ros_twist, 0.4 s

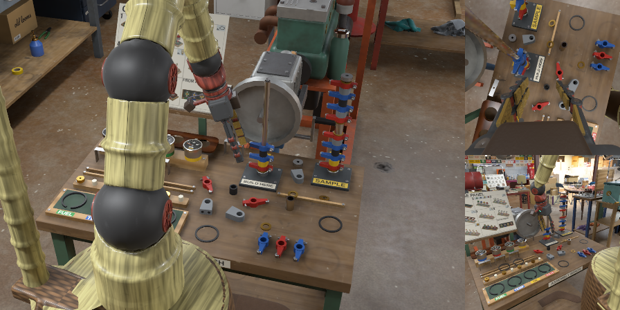R 612 46 928, 14 -28 -95, -91 -42 0, 64. Camera -550 -412 1806, 75 31 -59, 39 -92 2

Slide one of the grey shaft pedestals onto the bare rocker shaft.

twist: {linear: {x: -0.113, y: -0.042, z: -0.054}, angular: {x: 0.28, y: 0.27, z: 1.15}}
gripper: {position: 0.064}
